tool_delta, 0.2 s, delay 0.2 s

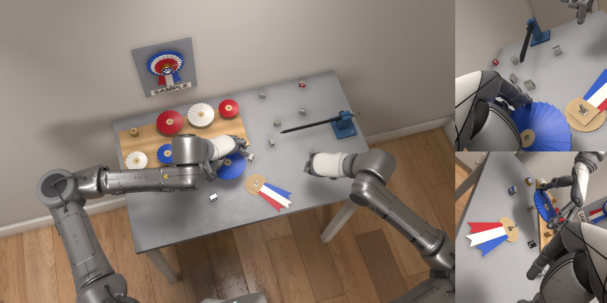R 256 1216 498, 2 95 33, -99 -4 16, 16, tips 15 28 134, 16 74 136, 7 47 80, -11 44 71. L -4 1240 532, 8 99 -7, -74 1 -67, 104, tips 9 10 132, 25 -112 135, 7 -111 135, -12 -109 131. Base. Camera 1328, -1 91 42, 100 1 0

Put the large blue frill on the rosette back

R500500500500500500500t500500500i500500500m500500500r500500500 L575466528500500504487t499495501i500500499m500505501r500502500 B500500500
